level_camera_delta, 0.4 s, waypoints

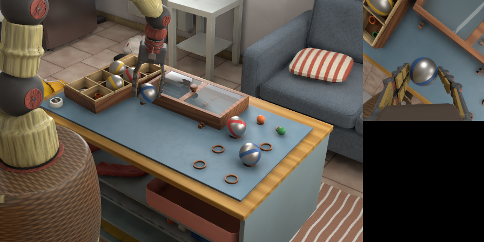R -125 910 1605, -17 99 -1, 99 17 2, 69. Base. Camera 1045, 0 54 84, 100 0 0

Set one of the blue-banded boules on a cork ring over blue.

R405483618501500501490 B500500500
